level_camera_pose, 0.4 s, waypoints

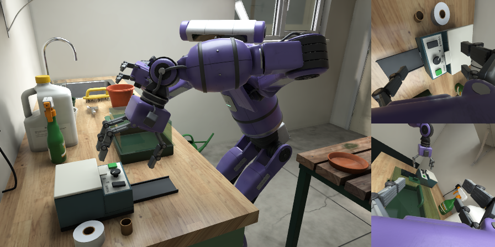R -191 219 1006, -3 8 -100, -90 -44 -1, 128. L -152 333 590, -42 89 -19, -81 -46 -36, 128. Camera 451, 0 36 93, 100 0 0
R452555501497508400410456499128 L462583398458589481419454464128

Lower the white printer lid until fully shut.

R452555501497508400410457499128 L470572402459589481418455464128
